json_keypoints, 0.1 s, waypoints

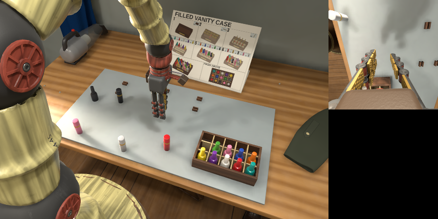R 553 64 143, 1 -1 -100, 100 10 0, 36. Base. Camera -22 -247 820, 61 32 -72, 45 -89 -1
{"arm": {"points": [551.9, 65.6, 263.1, 524.8, 61.6, 143.0, 580.3, 67.0, 143.2]}, "base": [0.0, 0.0, 0.000]}

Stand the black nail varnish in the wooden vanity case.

{"arm": {"points": [558.8, 143.6, 262.2, 531.3, 140.0, 142.1, 586.8, 145.6, 142.2]}, "base": [0.5, 0.2, 0.000]}
